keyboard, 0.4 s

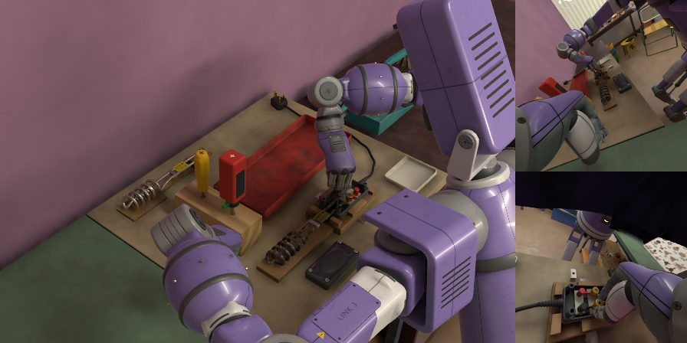R 209 1022 1167, 0 100 -1, 26 -1 -96, 2, tips 14 35 124, 16 60 125, 7 44 64, -10 42 56. L -39 945 829, 0 100 0, -49 0 -87, 0, tips 21 -44 80, 17 -46 124, 6 -44 75, -10 -40 66. Base. Camera 1926, 1 64 77, 100 -2 0

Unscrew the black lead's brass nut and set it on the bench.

R> w1 e29 z4 thumb -2 -11 3 index -1 11 3 middle 0 0 1 ring 0 -1 2
